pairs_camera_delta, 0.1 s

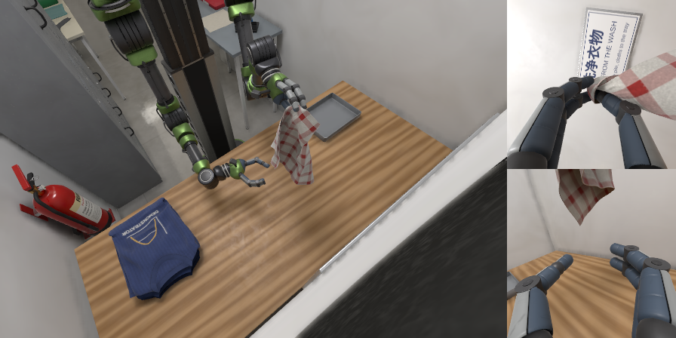R 41 18 954, 94 16 -30, -28 86 -41, 54, tips 0 -36 145, 12 35 147, -12 35 147. L 117 -160 613, 38 65 -65, 12 67 74, 0, tips 0 4 145, 12 -5 147, -12 -2 146. Base. Camera 1049, -8 -52 -85

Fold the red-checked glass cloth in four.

R: position x=+3 y=-5 z=+4 rotation rx=-2.7 ry=+5.5 rz=-1.1 grip=+1 thumb thumb_x=+0 thumb_y=+0 thumb_z=+0 index index_x=+0 index_y=+0 index_z=+0 middle middle_x=+0 middle_y=+0 middle_z=+0 | L: position x=+0 y=-8 z=-5 rotation rx=-1.9 ry=+0.7 rz=-0.2 thumb thumb_x=+0 thumb_y=-30 thumb_z=-20 index index_x=+0 index_y=+26 index_z=-15 middle middle_x=+0 middle_y=+21 middle_z=-13 | base forward=+0 left=+0 turn_left=+0.0
